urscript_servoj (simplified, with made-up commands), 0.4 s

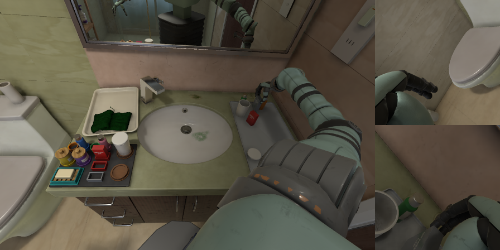R joints -20 66 36 65 87 -62 12, 255 -790 105, 0 0 -100, 77 -64 0, 36, tips 13 13 104, 18 62 105, 3 62 105. L joints 119 77 -146 135 -164 69 -67, 399 326 138, 0 0 -100, -87 -50 0, 81, tips 13 10 103, 18 -89 104, 3 -90 105. Torso joints 276. Base. Head -46 45. Camera 95 -61 601, 42 -51 -75, -72 -69 7
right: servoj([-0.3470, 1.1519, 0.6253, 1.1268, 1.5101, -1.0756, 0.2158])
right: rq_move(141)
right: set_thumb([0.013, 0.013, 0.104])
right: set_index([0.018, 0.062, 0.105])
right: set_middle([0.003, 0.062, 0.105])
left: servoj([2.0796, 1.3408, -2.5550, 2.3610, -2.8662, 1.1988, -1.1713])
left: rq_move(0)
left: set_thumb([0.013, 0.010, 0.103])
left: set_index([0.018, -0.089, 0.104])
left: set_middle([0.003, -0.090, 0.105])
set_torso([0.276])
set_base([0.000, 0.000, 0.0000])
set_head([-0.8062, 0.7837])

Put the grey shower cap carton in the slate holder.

right: servoj([-0.4846, 1.2433, 0.7811, 1.2897, 1.6812, -1.2420, 0.2524])
right: rq_move(188)
right: set_thumb([0.013, 0.020, 0.104])
right: set_index([0.018, 0.058, 0.104])
right: set_middle([0.003, 0.059, 0.104])
left: servoj([2.0789, 1.3406, -2.5547, 2.3601, -2.8659, 1.1980, -1.1713])
set_base([0.000, 0.000, 0.0002])
